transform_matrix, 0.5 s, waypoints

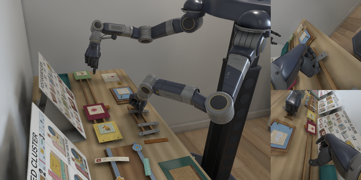R 585 -323 142, 5 -1 -100, 35 94 1, 45, tips 15 5 124, 15 88 125, 6 44 74, -10 40 66, -21 39 59. L 433 -28 10, 14 -3 -99, 15 99 -1, 7, tips 17 -30 107, 18 -62 107, 6 -44 74, -10 -40 66, -21 -39 60. Base. Camera 815 923 639, -32 -84 -44, -94 33 4
right matrix: -0.937 0.346 0.055 0.585 0.346 0.938 -0.006 -0.323 -0.053 0.013 -0.998 0.142; gripper: 0.045; thumb: 0.015 0.005 0.124; index: 0.015 0.088 0.125; middle: 0.006 0.044 0.074; ring: -0.010 0.040 0.066; little: -0.021 0.039 0.059
left matrix: -0.979 0.153 0.138 0.433 0.150 0.988 -0.032 -0.028 -0.141 -0.010 -0.990 0.010; gripper: 0.007; thumb: 0.017 -0.030 0.107; index: 0.018 -0.062 0.107; middle: 0.006 -0.044 0.074; ring: -0.010 -0.040 0.066; little: -0.021 -0.039 0.060
base: 0.000 0.000 0.000

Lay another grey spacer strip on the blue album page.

right matrix: -0.937 0.346 0.054 0.586 0.346 0.938 -0.006 -0.323 -0.053 0.013 -0.999 0.142; gripper: 0.046
left matrix: -0.978 0.154 0.141 0.433 0.152 0.988 -0.028 -0.026 -0.143 -0.006 -0.990 0.008; gripper: 0.000; thumb: 0.018 -0.034 0.104; index: 0.019 -0.056 0.105; middle: 0.006 -0.044 0.071; ring: -0.010 -0.040 0.062; little: -0.021 -0.039 0.057
